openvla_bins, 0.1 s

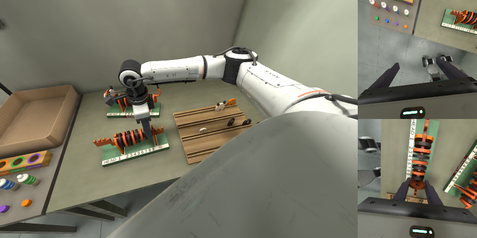R -133 41 573, 0 65 76, -30 -73 62, 48. L -399 175 172, 0 65 76, 79 -47 40, 128. Base. Head -38 49. Camera 588, 0 -65 -76

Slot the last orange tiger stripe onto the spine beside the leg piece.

128 132 133 128 128 128 77 128 128 128 128 128 128 255 128 128 128 128 128
